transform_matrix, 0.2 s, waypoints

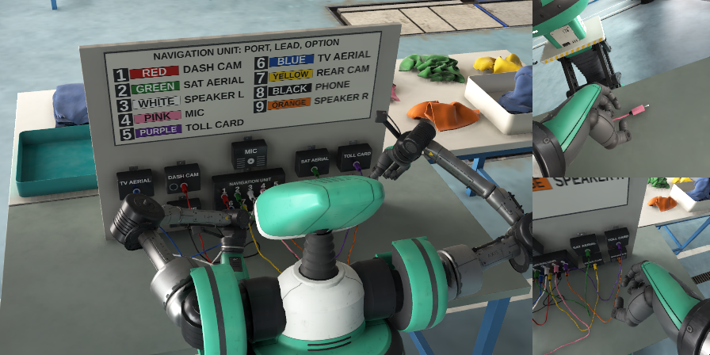R 462 -279 295, 11 53 -84, 79 -56 -25, 12, tips 17 28 106, 18 66 108, 6 43 75, -10 40 66, -21 39 59. L 371 138 27, -4 32 -95, 99 11 0, 12, tips 17 -28 106, 17 -66 107, 6 -43 74, -10 -40 66, -21 -39 59. Base. Camera -833 367 1272, 79 -23 -57, -25 -97 3
right matrix: 0.601 0.791 0.111 0.462 0.635 -0.558 0.534 -0.279 0.485 -0.250 -0.838 0.295; gripper: 0.012; thumb: 0.017 0.028 0.106; index: 0.018 0.066 0.108; middle: 0.006 0.043 0.075; ring: -0.010 0.040 0.066; little: -0.021 0.039 0.059
left matrix: -0.107 0.994 -0.039 0.371 0.939 0.114 0.324 0.138 0.327 -0.002 -0.945 0.027; gripper: 0.012; thumb: 0.017 -0.028 0.106; index: 0.017 -0.066 0.107; middle: 0.006 -0.043 0.074; ring: -0.010 -0.040 0.066; little: -0.021 -0.039 0.059
base: 0.000 0.000 0.000

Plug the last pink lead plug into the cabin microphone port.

right matrix: 0.601 0.791 0.111 0.462 0.635 -0.558 0.534 -0.279 0.485 -0.251 -0.838 0.294; thumb: 0.017 0.027 0.106
left matrix: -0.110 0.993 -0.040 0.366 0.939 0.117 0.323 0.148 0.326 -0.002 -0.945 0.018; thumb: 0.017 -0.027 0.106; middle: 0.007 -0.043 0.074; ring: -0.011 -0.040 0.066
